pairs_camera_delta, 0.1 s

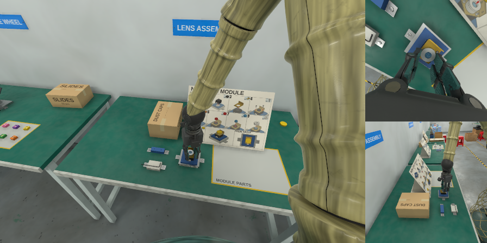R 40 147 747, 0 76 65, 98 -14 16, 32. Base. Camera 667, 0 -76 -65

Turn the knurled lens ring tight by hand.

position x=-6 y=+1 z=+0 rotation rx=+0.0 ry=+15.1 rz=+12.3 grip=-32 | base forward=+0 left=+0 turn_left=+0.0
